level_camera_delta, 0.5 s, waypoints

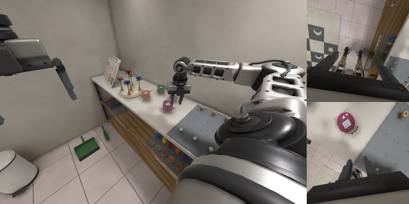R 129 332 473, 2 100 8, 100 -2 5, 34. L -247 131 179, 0 100 0, 71 0 71, 110. Base. Head -45 35. Camera 502, 0 57 82, 100 0 0

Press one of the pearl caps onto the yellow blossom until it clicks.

R536593427490483501500 L500500500500500500500 B500500500
